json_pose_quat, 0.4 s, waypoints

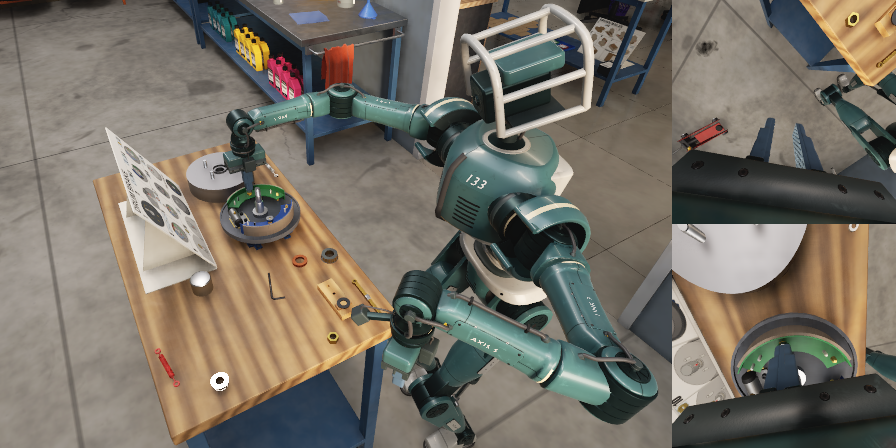R 575 -390 103, 0 0 -100, -97 -25 0, 0. L 382 360 206, 0 -1 -100, -71 -71 1, 26. Base. Camera 614 754 947, -20 -72 -67, -97 26 1
{"right": {"position": [0.575, -0.390, 0.103], "rotation": [0.001, -0.789, 0.614, -0.002], "gripper": 0.000}, "left": {"position": [0.382, 0.360, 0.206], "rotation": [0.006, 0.924, -0.382, 0.000], "gripper": 0.026}, "base": [0.000, 0.000, 0.000]}

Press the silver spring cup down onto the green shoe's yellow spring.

{"right": {"position": [0.575, -0.391, 0.105], "rotation": [-0.001, -0.790, 0.613, -0.001], "gripper": 0.027}, "left": {"position": [0.384, 0.359, 0.206], "rotation": [0.006, 0.925, -0.381, 0.003]}, "base": [0.000, 0.001, 0.001]}
